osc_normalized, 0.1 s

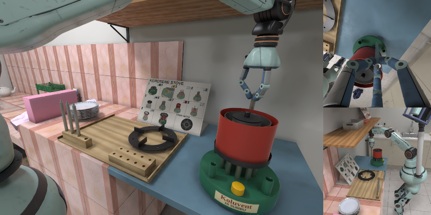R 526 -399 288, 0 1 -100, -9 -100 -1, 9, tips 0 -11 146, 11 7 146, -11 7 146. Base. Camera -50 -365 406, 83 45 -32, 48 -88 1

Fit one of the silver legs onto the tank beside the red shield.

[-0.040, -0.093, 0.034, 0.008, 0.004, -0.046, 1.00, 0.000, 0.000, 0.000, 0.000, 0.000, 0.000, 0.000, 0.000, 0.000, 0.000, 0.000, 0.000]
